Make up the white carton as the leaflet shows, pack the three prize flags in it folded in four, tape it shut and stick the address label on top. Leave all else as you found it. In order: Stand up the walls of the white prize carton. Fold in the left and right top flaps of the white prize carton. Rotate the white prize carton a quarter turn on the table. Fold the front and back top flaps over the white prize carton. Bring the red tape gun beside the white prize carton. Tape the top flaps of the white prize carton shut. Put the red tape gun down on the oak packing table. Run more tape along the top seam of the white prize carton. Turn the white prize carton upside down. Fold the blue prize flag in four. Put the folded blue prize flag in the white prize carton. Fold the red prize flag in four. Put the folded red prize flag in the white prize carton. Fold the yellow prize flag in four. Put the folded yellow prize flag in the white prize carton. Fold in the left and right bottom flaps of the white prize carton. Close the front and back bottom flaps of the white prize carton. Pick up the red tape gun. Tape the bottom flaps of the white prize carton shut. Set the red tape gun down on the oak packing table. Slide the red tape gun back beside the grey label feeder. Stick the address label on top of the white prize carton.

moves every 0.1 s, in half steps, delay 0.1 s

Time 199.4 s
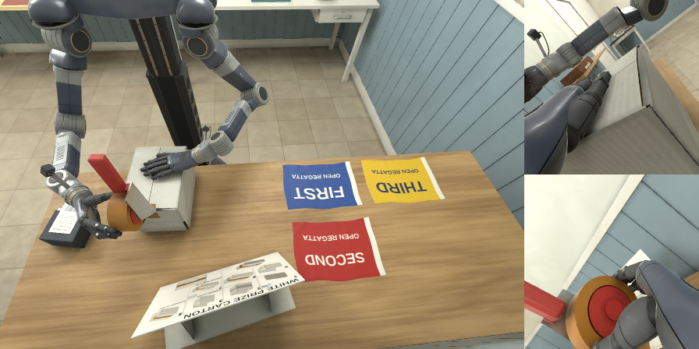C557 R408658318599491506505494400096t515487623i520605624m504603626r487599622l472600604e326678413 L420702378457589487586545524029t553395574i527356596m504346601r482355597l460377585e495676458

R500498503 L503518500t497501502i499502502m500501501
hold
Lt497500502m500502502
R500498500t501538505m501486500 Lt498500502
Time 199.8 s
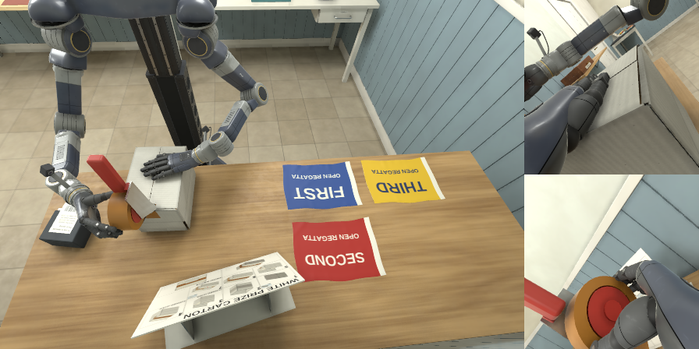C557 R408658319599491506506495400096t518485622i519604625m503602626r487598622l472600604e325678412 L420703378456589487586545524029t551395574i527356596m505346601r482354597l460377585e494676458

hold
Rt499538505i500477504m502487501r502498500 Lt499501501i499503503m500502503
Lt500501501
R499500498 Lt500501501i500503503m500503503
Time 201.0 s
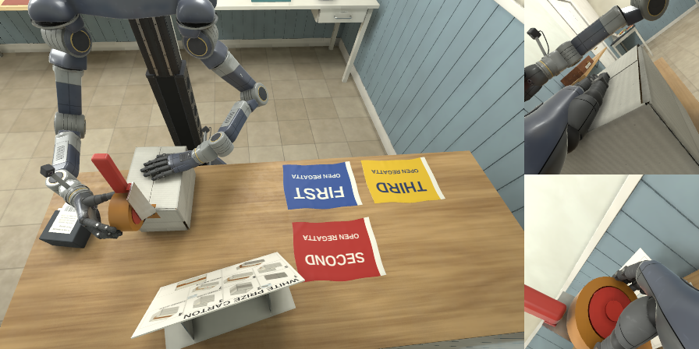C557 R408658319599491506505494400096t512486622i520604625m504603626r487599622l472600604e326678412 L420703378456589487586546524029t551395575i527356596m505346601r483354597l460377585e494676458

R498496524 Li499503503m499502502
R498498527497498500500t507537505i498476504m500484500 Lt500501501i499503503m499502502
R500502533494498499500t509537505r500493501 Lt501501501m498503503
R502504536494498499500t511536505 Lr500502501
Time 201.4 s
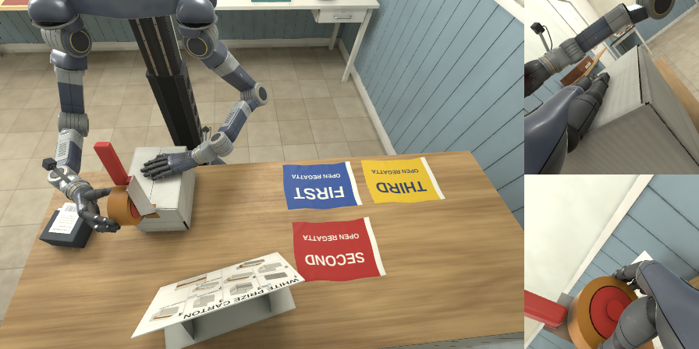C557 R407656323599491506505488401096t508487622i522605625m506605626r488601621l472600604e326680416 L420703378456589488586545524029t551395574i527356596m505346601r483355597l460377585e494676458

R503504540496498501500t513536505i496474504m498481501 Lt500501501i498503504m498504504
R504506542497496500500 Lt500500501
R504508542500496500500t516536505i494473504m496480501 Lr499503503
R506510541501496502500t518536505e496510528
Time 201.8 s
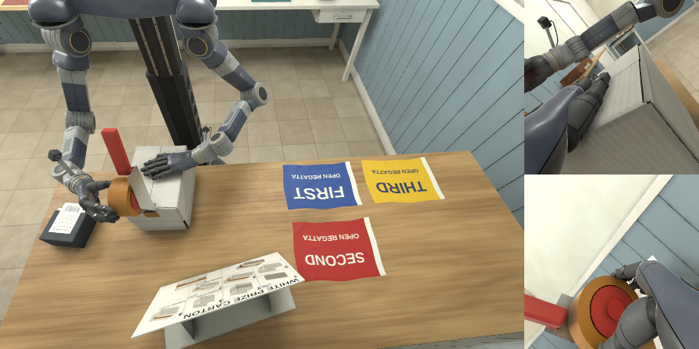C557 R406655330599490506503478402096t507489622i524605625m507606626r488602621l472600604e328684422 L420703378456589487586545523029t552395575i527356597m505347602r483355597l460377585e495676458

R508514540501496502500t508544503i497479504m497485500r500493502e496508528 Lt499500500i498503503
R508512527t501537499i499484502m499487499r500494501l500497502e500506520
R499502506t498531489i501476494m501479497r500497500l500491504 Lt500501500
Rt498495499i501508498m500496500r500501499l500494502 Lt501501501
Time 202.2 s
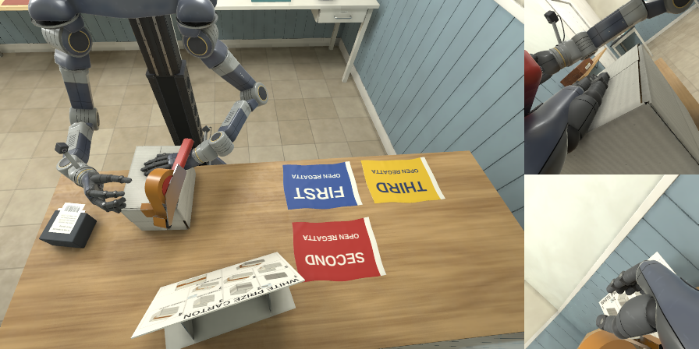C557 R407656336599491507505477403035t517534626i520580629m504588626r488595623l472599605e328686428 L420703378456589487586546523028t550395574i527357597m504347602r482356597l460377585e494676458

Rt498501500i501519497m500495500r500498499l500497501 Lt500500501m498504504r499503503
Rt498491503i501515499m500496500r500497499l500494501
Rt499500501i500504499m500495500l499495501 L498500501500500500500m498504505
Rt500502500i500497500m500495500r500495500l499498500 Lt501501500r499502503
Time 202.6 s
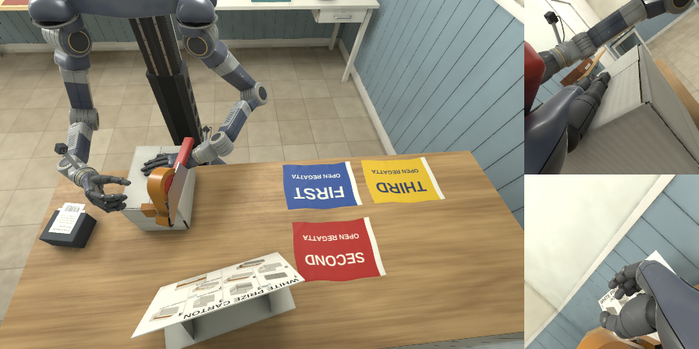C557 R407656336599491507505478403031t515535624i521587626m504576625r488592621l473586610e328686428 L420703379456589487586546523028t552395575i526357597m504347602r482356598l460377585e494676458

Ri500495500m500495500r500495500l499502499 Lt500501500m500503504
Rt500504500i500497500m500495500r500495500l499503498 L503502500t502501500i500502502m500502502r500501502
Rt500503500i500496500m500495500r500495500l499503498 Lt501500500i500501501r500500501
Rt500503500i500495500m500495500r500495500l499508498 Lt499499500r500499500
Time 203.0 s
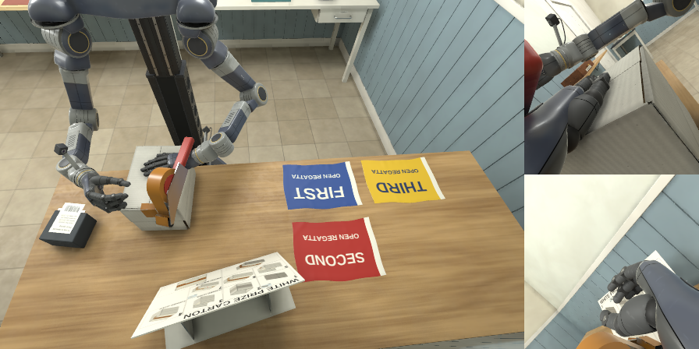C557 R407656336599491507505478403024t515538625i521584626m504571625r488586621l473582611e328686428 L420703378455588487585547523027t552396575i526358598m504348604r482357599l460377585e494677458

Rt500504500m500495500r500495500 Lt499499500i500501501m500501501
Ri500495500m500495500r499495500 Lt501500499i501501501r501500499
Ri500495500m500495500r499495500 Lt501501499m500501501r501504504
Ri500494500m500495500r500495500 Li501500501m500500501r501499498
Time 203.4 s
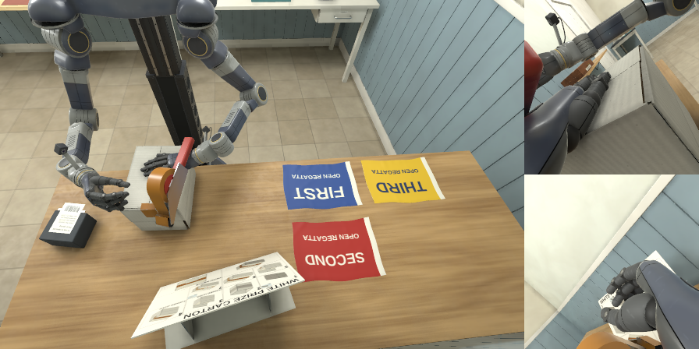C557 R407656336599491507505478403013t515542625i521577626m504563625r487579621l472590609e328686428 L420703378455588487585547523027t552395574i527358598m504348603r482357600l460377585e494677458

Ri500494500m500495500r500495500 Lr500498497
Ri500494500m500495500r500495500 Lt501500500i500500499m499500500r500498496
Rt500501500i500494500m500495500r500495500 Lt500499500i500499499m500500499r500498496
Ri500494500m500495500r500495500 Lt499499500i499500500r499498496
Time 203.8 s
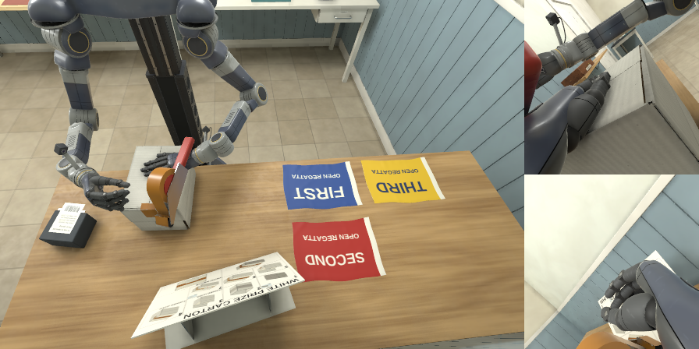C557 R407656336599491507505478403006t515543625i521570626m504558626r487573621l472590609e328686428 L420703378455588487585547523028t553396574i527357598m504348604r483356599l460377585e494677459

Rt500499500i500494500m500494500r500495500 Lt496499500i500499498m500499498r499498496
Ri500494500m500495500r500496500 Lt498500500i500498497m500499498r499498496
Rt499495501i500501501m500499500 Lt498500501i500500499m501499497r500498495
Rt499481503i500516503m499512503r500504501l500501500 Lt499500501
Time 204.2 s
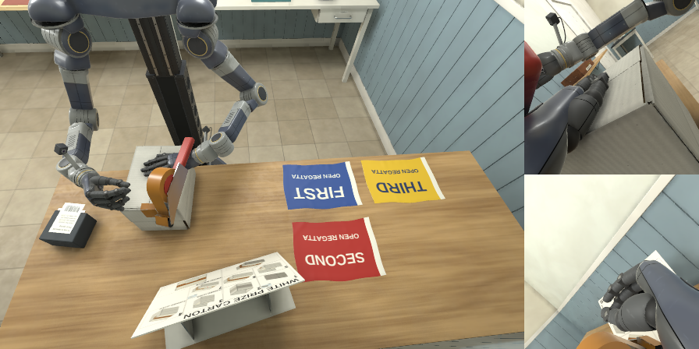C557 R407656336599491507505478403000t515542625i521563626m504552626r487567621l472590609e328686428 L420703378455588487585547523028t550395574i527356596m504347604r482356599l460377585e494677459

Rt499463502i500530502m499528504r500514502l500504498 Lr500500498
Rt501457499i500531499m500545501r500530502l500509496 Lr500500501
Rt501468496i500525495m501541496r500530500l500509496 Lm500500501r500502504
Rt501480495i500514496r500519499l499512494 Lm500501502r500501502
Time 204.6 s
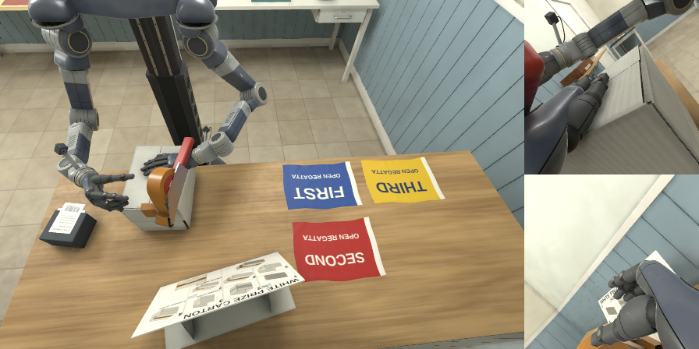C557 R407656336599491507505478403075t515502627i521595627m503589629r487590624l473594607e328686428 L420703378456589488586546523028t550395575i526357596m505347601r482354596l460377585e494676458

Rt500490497m500511497r500512497 Li500501501m500500501
Rr500506498l500506497 Li500500501
Rt501498499l499504498 Li500501501
R501494504495498504500t500506501i500498500m500495500r500495500l500498501 Lt499499500i500500501
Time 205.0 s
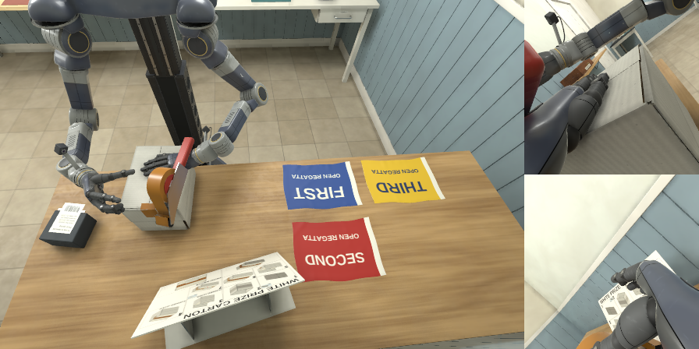C557 R407656336599491507505478403096t515488623i521602625m504606625r487606621l473602604e328686428 L420703378456589487586546523028t550395575i526356597m505346602r482355597l460377585e494676458

R503486508488496514500i500497500
R504478512483494521500m500495500r500495500 Lt501500499
R507476515480492523500i500502499m500497500 Lt499500499i500500499
R508476514480490523500i500504498r500499500
